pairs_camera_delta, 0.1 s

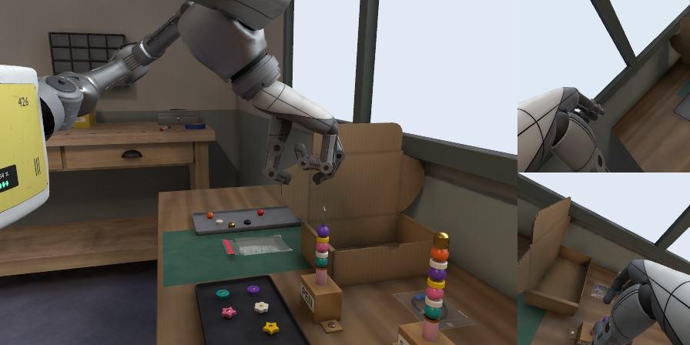R 61 13 533, 0 94 35, 100 -1 1, 17, tips 16 28 122, 18 74 124, 7 47 80, -11 44 71. L -33 -277 1103, -1 97 23, -100 0 -2, 104, tips 9 10 133, 25 -112 135, 6 -113 135, -11 -113 131. Camera 323, 0 -97 -23

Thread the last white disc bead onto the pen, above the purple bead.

R: position x=-37 y=-3 z=+43 rotation rx=-0.1 ry=-0.1 rz=+0.1 grip=+1 thumb thumb_x=+0 thumb_y=+0 thumb_z=+0 index index_x=+1 index_y=+0 index_z=+0 middle middle_x=+0 middle_y=+0 middle_z=+0 ring ring_x=+0 ring_y=+0 ring_z=+0 | L: position x=+0 y=+0 z=+1
